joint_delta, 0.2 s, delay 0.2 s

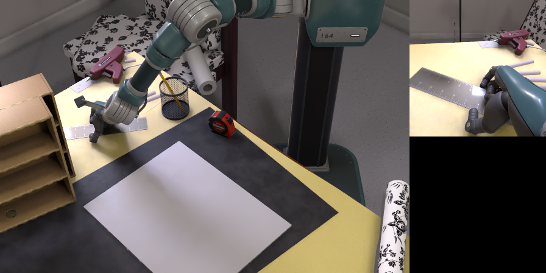R joints 117 33 140 86 -40 35 -14, 271 -680 -3, 9 -45 -89, -98 -19 0, 28, tips 18 17 107, 16 77 107, 7 43 73, -10 40 65, -22 39 59. Torso joints 566. Camera 1496 -275 1209, -70 -5 -71, -4 100 -3

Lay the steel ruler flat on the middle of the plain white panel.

R554482469526503514475485t500514497i502486496m500500495r500500496l501501497
